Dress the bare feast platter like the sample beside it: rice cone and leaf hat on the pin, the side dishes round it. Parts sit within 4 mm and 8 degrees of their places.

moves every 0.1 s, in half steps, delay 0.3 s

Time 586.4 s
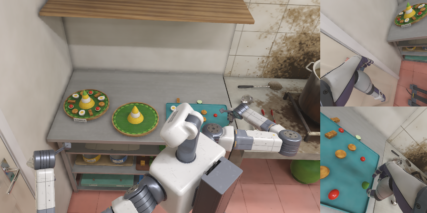C543 R617802542500600500508500600024t515520624i515574626m506543574r490540566l478539560e651733445 L385756417500600500572500430096t515512623i521394624m504394625r487393622l472396602e415756334

R501532502e502490516
R500522500e502500509
Re501502502
R500504500
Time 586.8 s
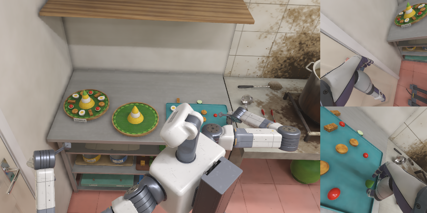C543 R617811542500600499507501600024t515520624i515574626m506543574r490540566l478539560e652731450 L385756417500600500572500430096t515512623i521394624m504394625r487393622l472396602e415757335

hold
hold
Rt500505500i500494500
R500498500
Rt500505500i500494500
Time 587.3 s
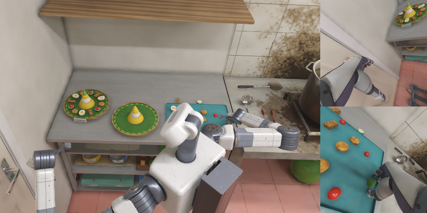C543 R617813542500600500507500600024t515520624i515574626m506543574r490540566l478539560e652731451 L385756417500600500572500430096t515512623i521394624m504394625r487393622l472396602e415756334

Rt500504500i500494500
Rt500504500i500494500
Rt500504500i500494500
Rt499504500i500493500
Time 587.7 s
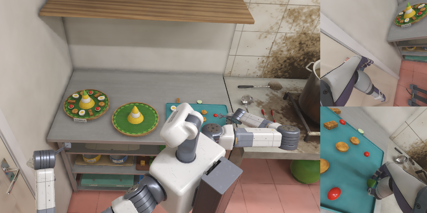C543 R617812542500600500507500600016t515525624i515568626m506543574r490540566l478539560e652731451 L385756417500600500572500430096t515512623i521394624m504394625r487393622l472396602e415756334

Rt500502500i500496499m500500499
Rt500502499m500500498r500500498l501501498
R500498500m500500497
R497484500t501503499r500500497
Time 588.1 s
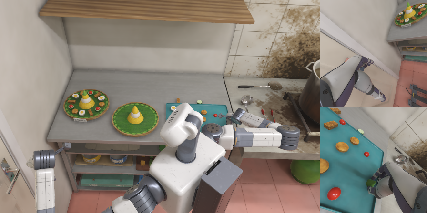C543 R617812542500600500507500600011t515527625i515563626m506543574r490540566l478539560e652730451 L385756417500600500572500430096t515512623i521394624m504394625r487393622l472396602e415756334

R490466500
R470444503
R444430505e498482514
R419426508e500490530
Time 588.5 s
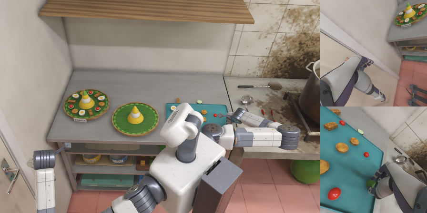C543 R617810542500600499508501600011t515527624i515562626m506543572r490540563l479540558e652730451 L385756417500600500572500430096t515512623i521394624m504394625r487393622l472396602e415756334

R404432509m500500499l500500499e500500547
R396442511e497504570
R393450510e494510585
R390456510
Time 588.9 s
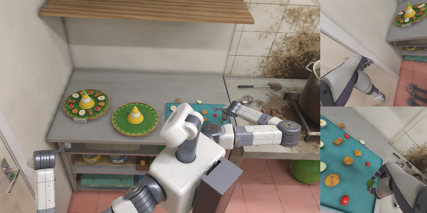C543 R608799543500600500508500600011t515527624i515562626m506543572r490540563l479540558e651726453 L385756417500600500572500430096t515512623i521394624m504394625r487393622l472396602e415756334

R386460511
R384466512
R384470512
R384474512
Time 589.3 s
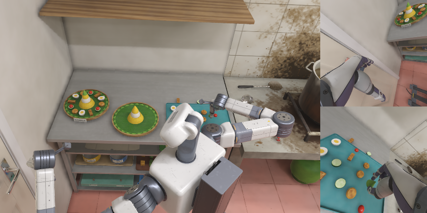C543 R584787545500600500508500600011t515527624i515562626m506544571r490540563l479540557e650727468 L385756417500600500572500430096t515512623i521394624m504394625r487393622l472396602e415756334

R383476510
R383478510
R383480510
R381484512
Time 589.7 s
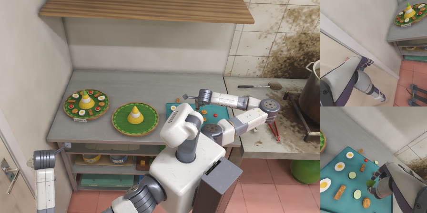C543 R562782547500600500508500600011t515527624i515562626m506544571r490540563l479540557e641730493 L385756417500600500572500430096t515512623i521394624m504394625r487393622l472396602e415756334

R381486512
R381488512e382516586
R380490510e381510572 Le500496497
R380494510501500502500e376506561
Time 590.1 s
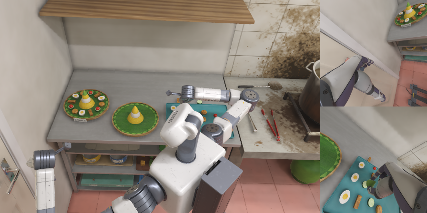C543 R539778549501600499508501600011t515527624i515562626m506544571r490540563l479540557e623735517 L385756417500600500572500430096t515512623i521394624m504394625r487393622l472396602e415756334

R380496510
R381496512
R381498512
R381500512
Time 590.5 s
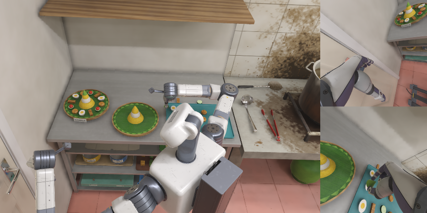C543 R515776551500600500508500600011t515527624i515562626m506544571r490540563l479540557e599737532 L385756417500600500572500430096t515512623i521394624m504394625r487393622l472396602e415756334

R380504510
R384508509e390500503
R392508509e398496497 Le500504503
R416506508
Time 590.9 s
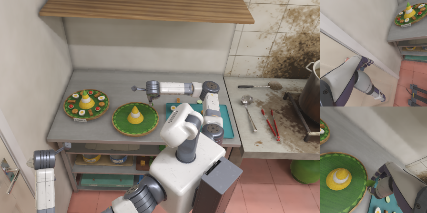C543 R492776553500600499508501600011t515527624i515562626m506544571r490540563l479540557e575739538 L385756417500600500572500430096t515512623i521394624m504394625r487393622l472396602e415756334

R442506506
R471502504
R488502501
hold
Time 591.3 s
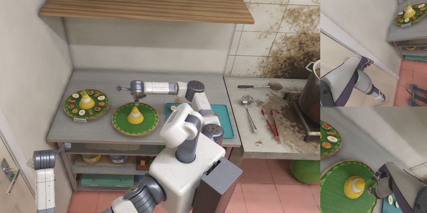C543 R473777554500600499508501600011t515527624i515562626m506544571r490540563l479540557e555739537 L384756417500600500572500430096t515512623i521394624m504394625r487393622l472396602e415756334

hold
hold
R501512504
R502524506
R502534506
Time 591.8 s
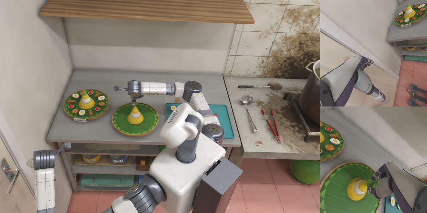C543 R470778555500600500508500600011t515527624i515562626m506544571r490540563l479540557e551739537 L385756417500600500572500430096t515512623i521394624m504394625r487393622l472396602e415756334

R500534503
R500532500500498500500
R500526500
R502518499
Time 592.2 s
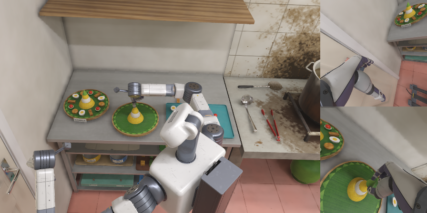C543 R470782556500600500508500600011t515527624i515562626m506544571r490540563l479540557e552741537 L385756417500600500572500430096t515512623i521394624m504394625r487393622l472396602e415756334

R500512500
R500506500
hold
hold
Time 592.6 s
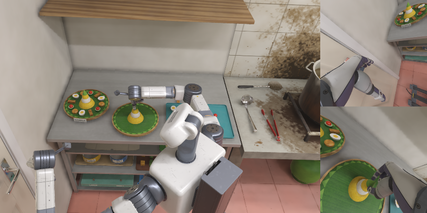C543 R470787555500600500507500600011t515527624i515562626m506544571r490540563l479540557e552743537 L385756417500600500572500430096t515512623i521394624m504394625r487393622l472396602e415756334

Rt500501500i500499500
Rt500499500i500499500
Rt500498500i500502500
Rt500496500i500504500
Rt500491500i500512500m500500501r500500501l500500501
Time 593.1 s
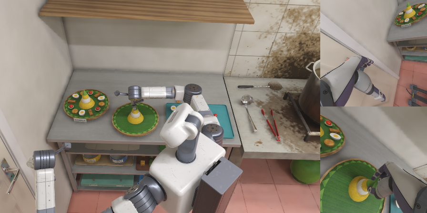C543 R470787556500600500507500600012t515526624i515562626m506544571r490540563l479540557e552744537 L385756417500600500572500430096t515512623i521394624m504394625r487393622l472396602e415756334

Rt500494500m500500502r500500502l500500502
Rt500498500i500507500
Rm500500502r500500502
Rl500500501
